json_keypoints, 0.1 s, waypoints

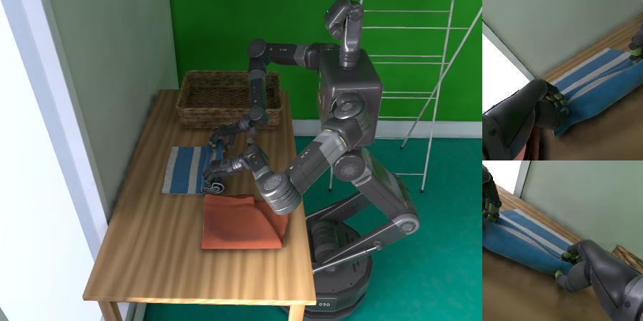R 469 -94 30, 34 15 -93, 94 2 34, 16, tips 16 36 121, 21 66 124, 4 69 124, -12 70 122, -28 72 110. L 476 101 33, 29 -16 -94, -95 2 -30, 4, tips 17 -43 119, 20 -61 124, 4 -63 123, -13 -64 122, -28 -66 110. Base. Camera 346 1301 1080, 2 -78 -62, -100 -2 0
{"right": {"points": [428.8, -111.5, 141.4, 452.6, -94.0, 23.7, 486.3, -93.4, 36.1], "thumb": [16.2, 36.5, 120.7], "index": [21.0, 65.5, 123.7], "middle": [4.0, 69.4, 124.0], "ring": [-12.3, 70.0, 121.8], "little": [-27.6, 72.1, 109.6]}, "left": {"points": [441.3, 120.1, 146.6, 464.5, 101.2, 29.8, 487.5, 100.7, 36.9], "thumb": [16.6, -43.0, 119.4], "index": [20.3, -61.0, 123.7], "middle": [3.7, -63.2, 123.3], "ring": [-12.7, -64.0, 122.1], "little": [-28.0, -65.6, 109.6]}, "base": [0.0, 0.0, 0.000]}

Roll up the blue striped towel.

{"right": {"points": [430.5, -111.4, 142.1, 463.4, -93.8, 27.6, 482.5, -93.5, 35.0], "thumb": [18.5, 55.3, 114.0], "index": [20.0, 52.5, 120.7], "middle": [4.0, 61.4, 122.0], "ring": [-12.3, 65.0, 121.8], "little": [-27.6, 65.8, 109.6]}, "left": {"points": [441.0, 120.6, 145.8, 469.1, 101.7, 30.2, 488.1, 101.3, 36.7], "thumb": [17.0, -51.7, 116.3], "index": [20.3, -51.0, 121.7], "middle": [4.7, -60.2, 123.3], "ring": [-12.7, -58.8, 121.2], "little": [-27.9, -61.2, 109.5]}, "base": [0.4, 0.0, 0.000]}
